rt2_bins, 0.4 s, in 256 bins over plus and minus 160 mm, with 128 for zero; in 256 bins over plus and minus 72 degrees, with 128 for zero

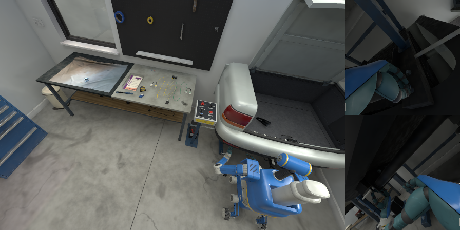R 346 47 98, 12 99 0, 99 -12 0, 96, tips 15 -12 123, 21 106 124, 4 106 125. L 451 246 168, 1 0 100, -94 34 1, 9, tips 16 -34 123, 23 -58 124, 7 -59 124. Base. Camera -492 951 1705, 62 7 -78, 21 -98 8

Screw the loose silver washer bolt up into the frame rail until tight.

0 128 128 128 128 128 128 0 128 128 128 128 128 128 128 128 128 129 128 128 128 128 202 255 128 119 124 127 133 126 128 132 126 128 128 128
